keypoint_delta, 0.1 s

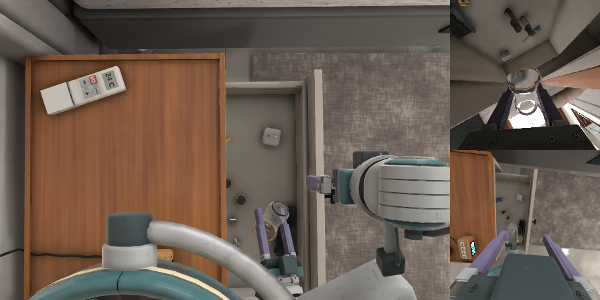R 169 606 -25, 0 100 0, 100 0 1, 80. L 95 908 -109, -14 39 91, -91 -41 3, 44. Camera 1358, 0 100 3, 100 0 0

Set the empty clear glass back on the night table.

R500500500 L498462511513487508485509495
